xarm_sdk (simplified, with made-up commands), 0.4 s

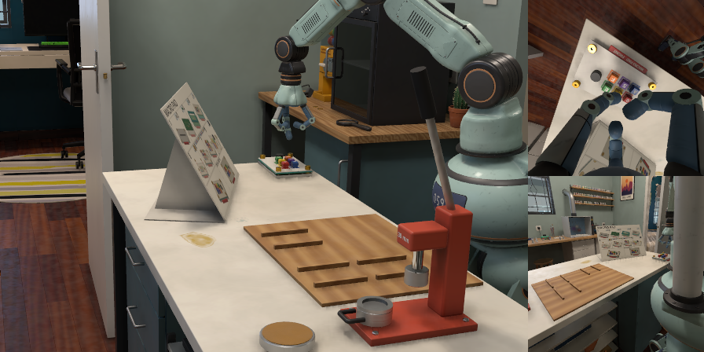R 290 -507 106, -1 0 -100, -1 100 0, 9, tips 0 1 147, 16 9 108, -16 9 108. Base. Camera 1094 1587 590, -32 -91 -26, -95 32 2
arm.set_servo_cartesian([290.4, -507.5, 105.6, 179.8, -0.4, -179.4])
arm.set_gripper_position(56)
arm.move_thumb(0.0, 0.6, 146.7)
arm.move_index(16.2, 9.3, 108.1)
arm.move_middle(-16.3, 9.0, 108.5)
base.move(0.0, 0.0, 0.0)

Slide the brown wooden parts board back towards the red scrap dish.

arm.set_servo_cartesian([298.7, -441.5, 104.5, 179.9, -0.3, -182.1])
arm.move_thumb(0.0, -0.4, 147.0)
arm.move_index(16.5, 9.5, 108.5)
arm.move_middle(-16.1, 9.0, 108.4)
